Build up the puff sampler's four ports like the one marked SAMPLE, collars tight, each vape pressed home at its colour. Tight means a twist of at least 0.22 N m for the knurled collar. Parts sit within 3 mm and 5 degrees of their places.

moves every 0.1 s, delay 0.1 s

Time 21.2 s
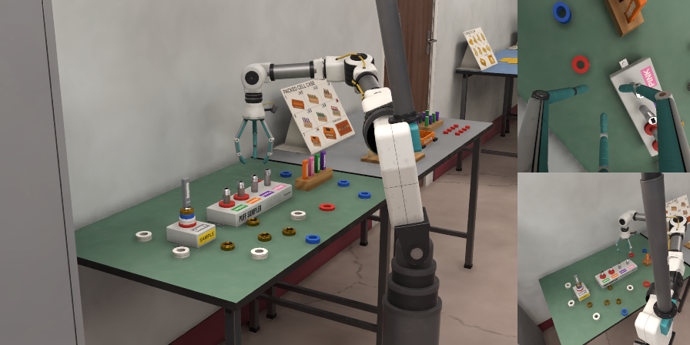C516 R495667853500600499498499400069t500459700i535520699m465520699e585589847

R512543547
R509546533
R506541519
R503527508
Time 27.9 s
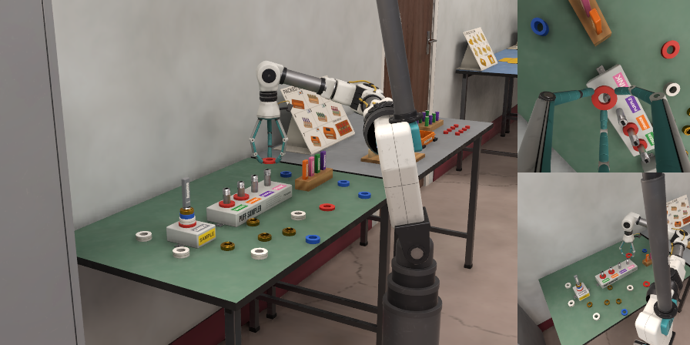C516 R507662836500600500495500400046t500472699i526515699m474515699e591614850

R498494490500498500500
R498495492
R498496494
hold
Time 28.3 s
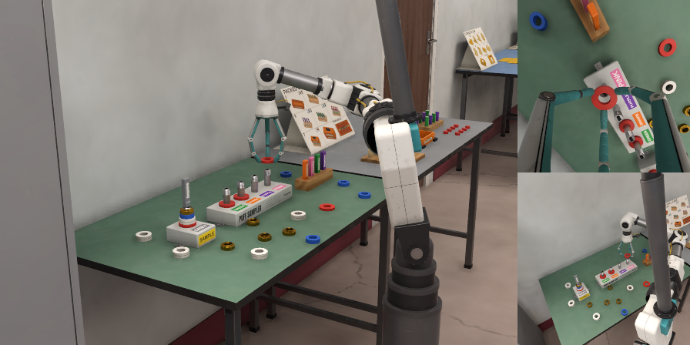C516 R506660834500600500497500400046t500472699i526515699m474515699e589615850

hold
R501498498
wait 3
R501510500t500510498i487490496m516492496
R501521501
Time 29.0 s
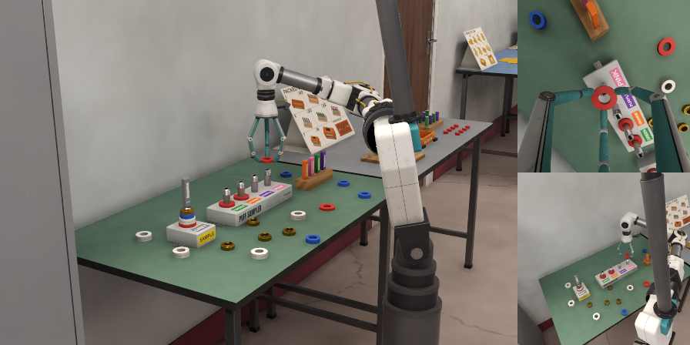C516 R505660833500600500497500400046t500472699i526515699m474515699e588615850

R501525501
R501521500i485492496m514492496
R501518500500500501500
R501520499
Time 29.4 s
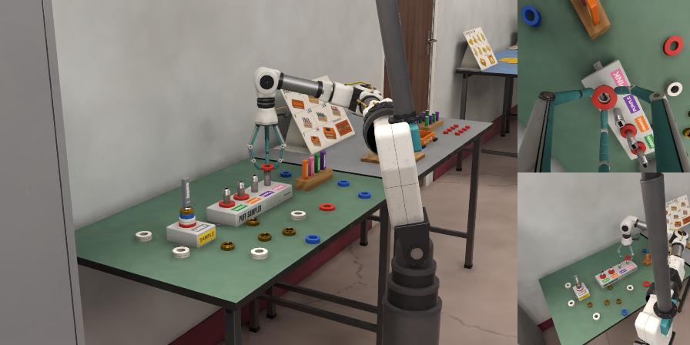C516 R505667833501600500497500400046t500472699i527514699m475516699e590615850

R501525499
R501529499
R501527499
R501521499
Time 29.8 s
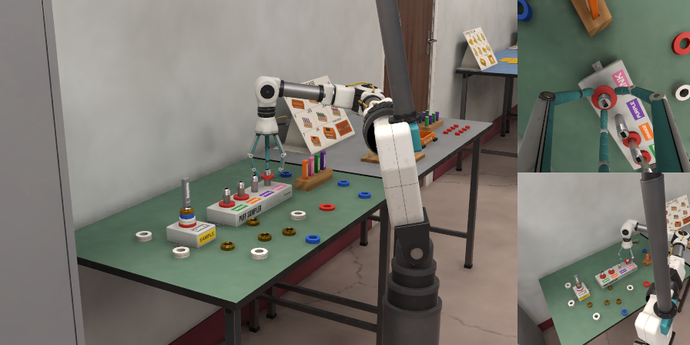C516 R505676834500600500497500400046t500472699i526515699m474516699e592615850

R501511499
hold
hold
hold
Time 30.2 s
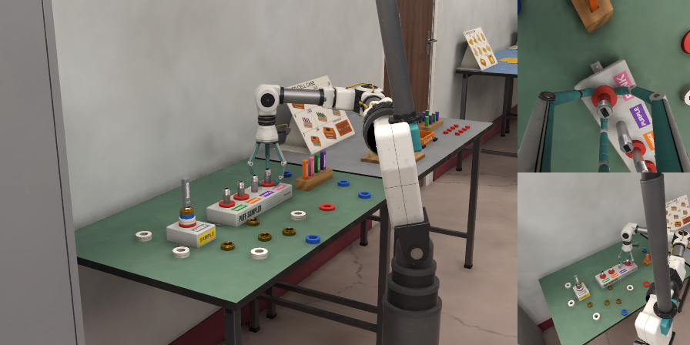C516 R505681834500600500497500400046t500472699i526515699m474516699e593615850

Rt500505499i493496498m507495498
R501498499t500501500i500500501m501500500
Rt500499500i501500500m499501500
Rt500498500i502501500m499501500
Rt500498500m499501500
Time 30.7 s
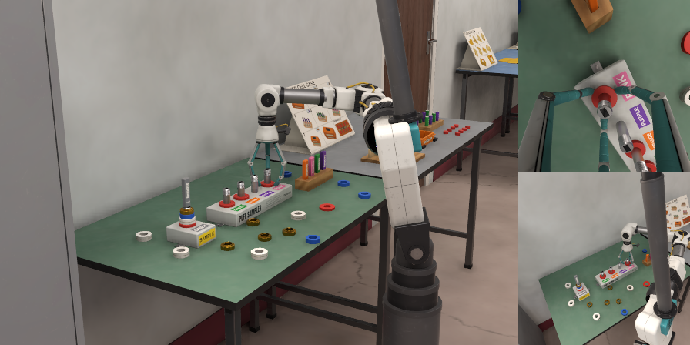C516 R505681834500600500497500400050t500470699i528516700m472517699e593615850

Rt500497500i502501500m498501500
R501496499t500493500i505503500m494503500
R501492499t500493500m495502500
R500481499
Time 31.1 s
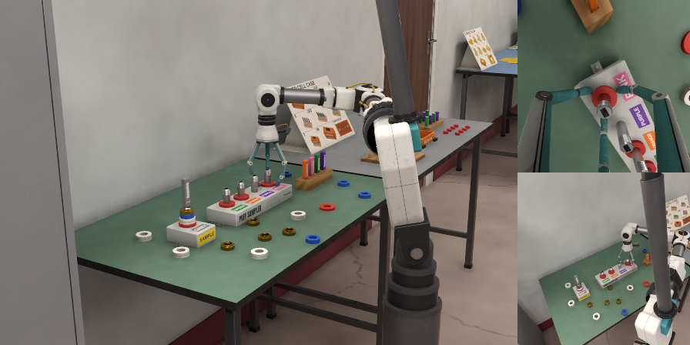C516 R505681834500600500497500400059t500464699i531518699m469519699e593615850

R499468497
R494454492
R488446485e472503499
R475454473500501500500
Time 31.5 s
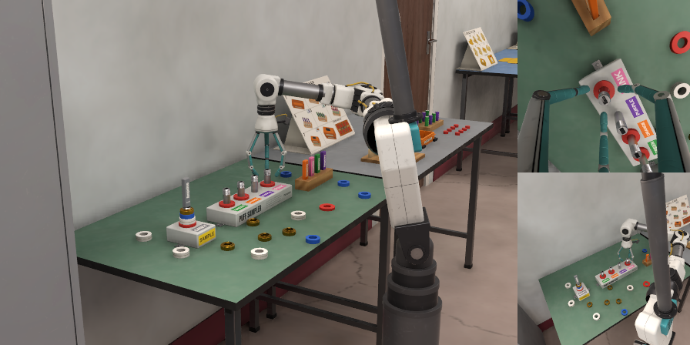C516 R504670833499600500497500400063t500462699i533519699m467519699e591615850

R464468462
R456484454500502499500
R452492451e435506485
R451496449500502500500e440495483
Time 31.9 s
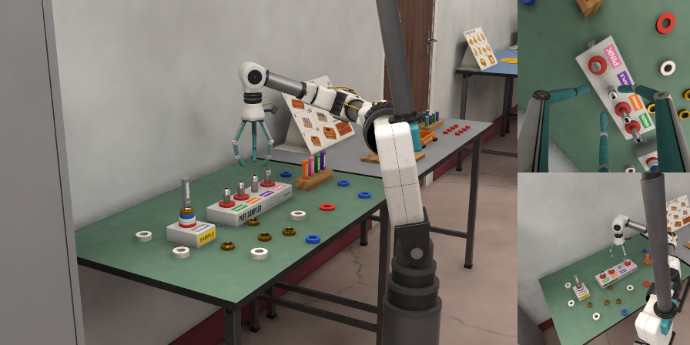C516 R492660820500600499496499400063t500462699i533519699m467519699e574619848

R451496449e444485481
R451497449501502501500e447483479
R451497450e447484475
R452497450500502501500e448484472
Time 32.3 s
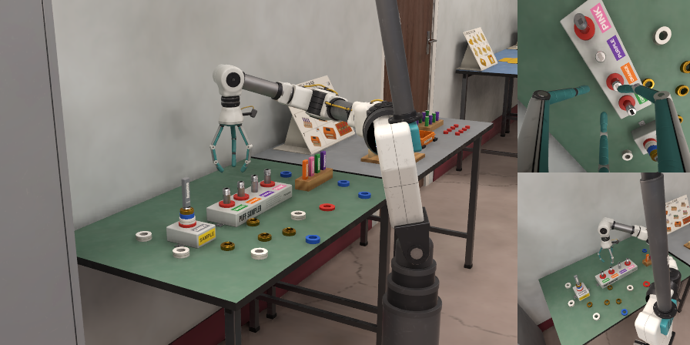C516 R475660804500600500494500400063t500462699i533519699m467519699e553615842

R452497450500502501500e450484469
R452497450500502501500e449487464
R451497450500502501500e450491460
R451497450500502501500
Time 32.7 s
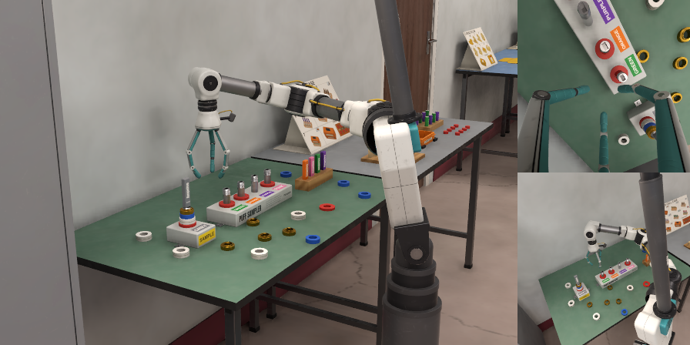C516 R458659787501600500491500400063t500462699i533519699m467519699e535610831

R452498450
R452497449500502501500
R452497449
R451497449500502501500
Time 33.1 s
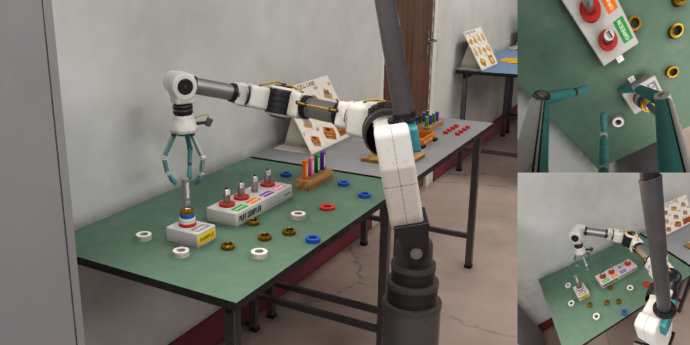C516 R441659771501600500489500401063t500462699i533519699m467519699e518607815

R452498450
R452499450500502501500
R453503451
R459517456501502502500
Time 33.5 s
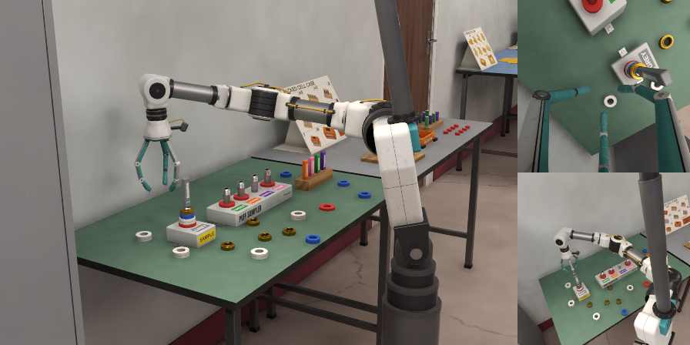C516 R424659754501600499487500401063t500462699i533519699m467519699e504604793

R467534465501502502500
R480552478
R490560489500502501500
R497558497
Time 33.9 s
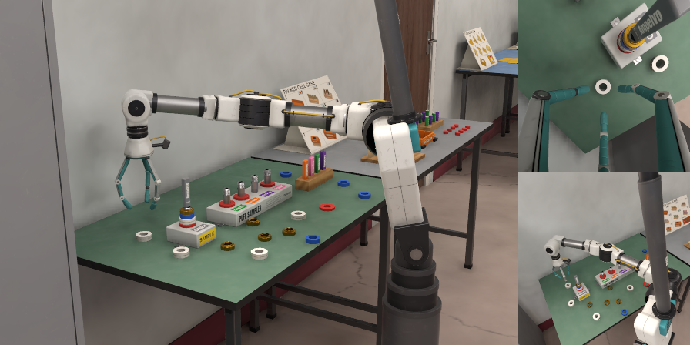C516 R413671743501600500485500401063t500462699i533519699m467519699e498606772

R500548500
R502530499500501501500
R502514499
hold
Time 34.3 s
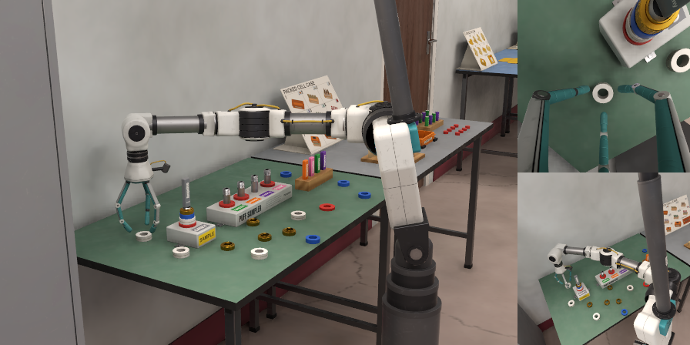C516 R412686743501600500484500401063t500462699i533519699m467519699e497615772

hold
hold
R502507500t500502500i498499500m502499500
R502514500t500505500i496498500m504497500
R502517500
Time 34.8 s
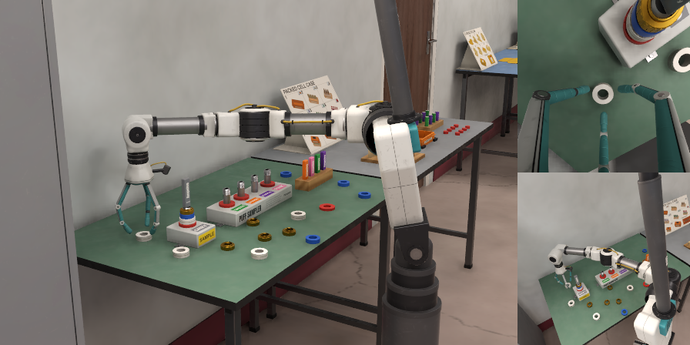C516 R412687743500600500484500401063t500462699i533519699m467519699e497616772

R501512500t500505500i496498500m504497500
Rt500504500i496497500m504498500
Rt500504500i496497500m505498500
Rt500504500i496498500m505498500
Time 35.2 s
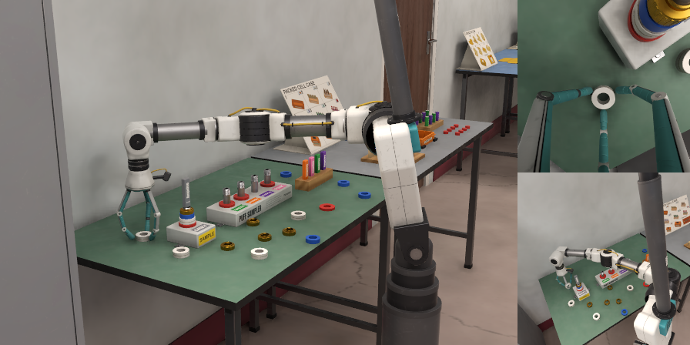C516 R412692743500600500484500401051t500469699i528516699m472516700e497619772

R502499499t500504500i496498500m504498500
Rt500504500i496498500m504497500
Rt500501500i498499500m502498500
Rt500505499i493496498m508495498
Rt500509497i488493496m513493496
Rt500511497i486492496m515492495
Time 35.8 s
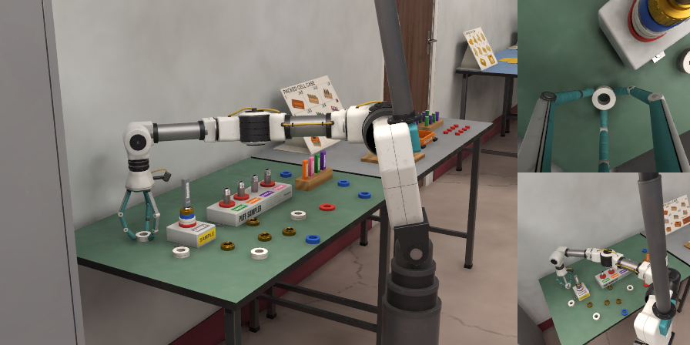C516 R412692743500600500484500401042t500472700i524514700m476514700e497619772

hold
R502491499
R502477499m513492496
R501459499
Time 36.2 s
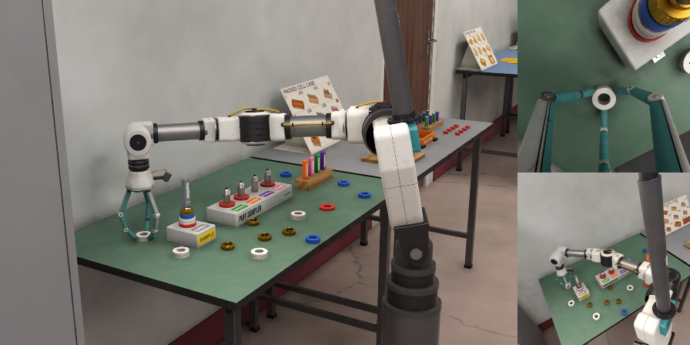C516 R412692743500600500484500401040t500473699i524514699m478513699e497619772

R502444499
R503434499500499500500
R506430501500498500500
R512431506
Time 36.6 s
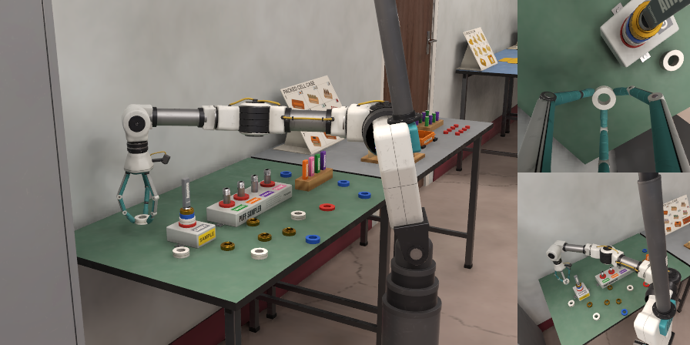C516 R412676743500600500484500401040t500473699i524514699m478513699e497610772

R521435512
R533446520500499500500
R544461527500498500500
R553479534
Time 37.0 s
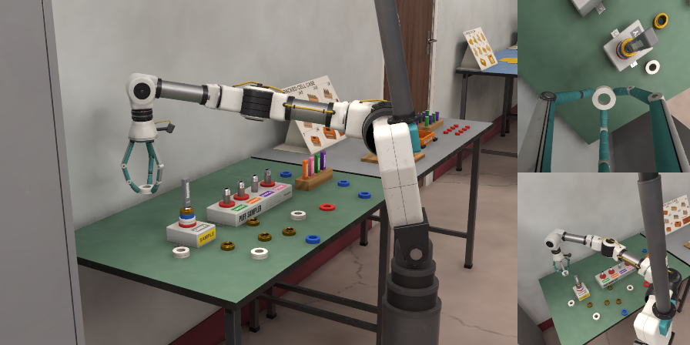C516 R418654746499600500485500401040t500473699i524514699m478513699e500600780

R557495536e532506570
R559507537500499499500e535507567
R559514537500498498500e538510562
R559518536
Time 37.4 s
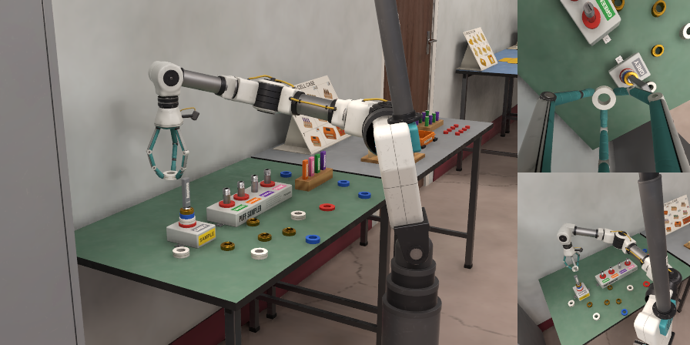C516 R436650759498600500487500401040t500473699i524514699m478513699e510601804

R558519536
R558520536500499499500
R558520536500499499500
R554520533500498499500
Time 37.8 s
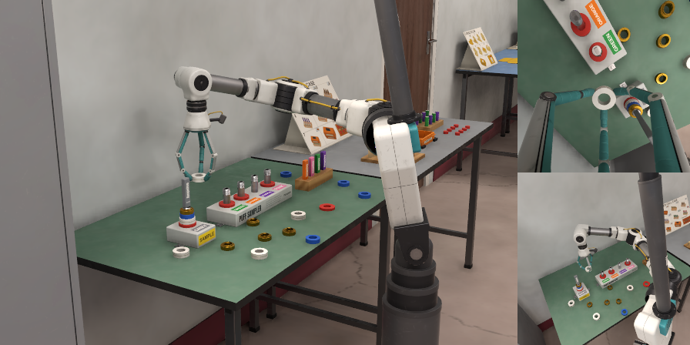C516 R455656771499600500489500401040t500473699i524514699m478513699e525605823

R545519528
R532514519
R518508509
hold
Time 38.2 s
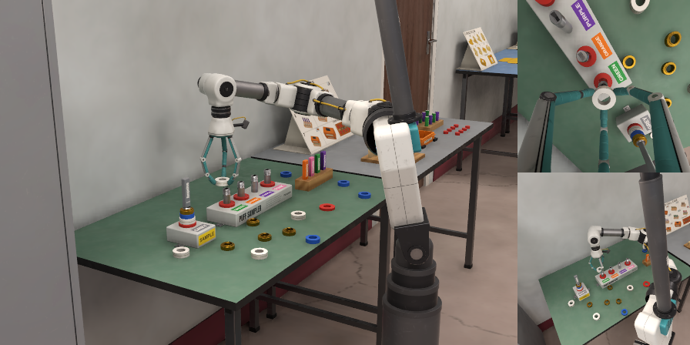C516 R471663782499600500490500400040t500473699i524514699m478513699e540610835

R502500499
R501499499500500499500
hold
R501499499
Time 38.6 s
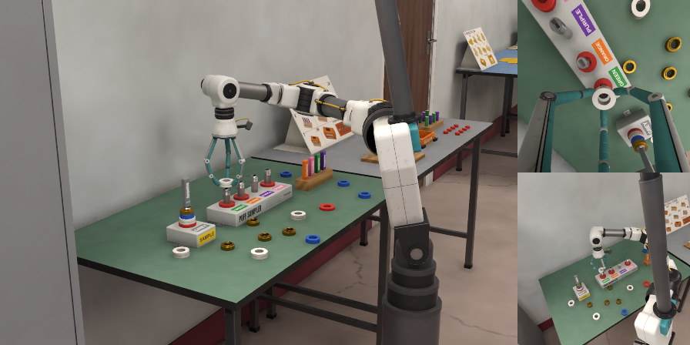C516 R473664783500600500491500400040t500473699i524514699m478513699e541610836

R501502499
R500505500
R500509500
R501511500
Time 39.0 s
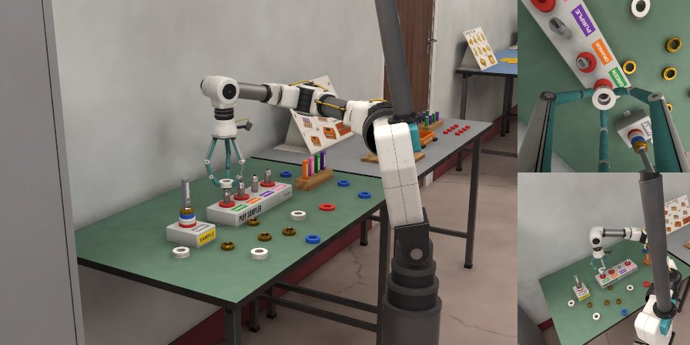C516 R473665783500600500491500400040t500473699i524514699m478513699e541611836

R501514499
R501517499
R501521499
R501524499
